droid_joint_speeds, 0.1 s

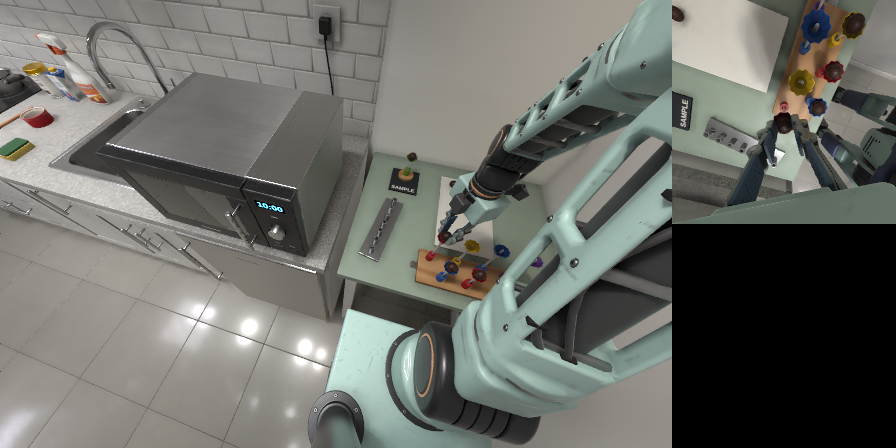R joints -2 13 -10 131 4 36 46, 375 -42 175, 0 0 -100, -83 -56 0, 26. Torso joints 451. Camera -14 155 723, 51 15 -85, 29 -96 0

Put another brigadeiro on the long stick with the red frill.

[0.00, 0.04, 0.00, -0.01, 0.00, -0.02, -0.01, 0.70, 0.000]
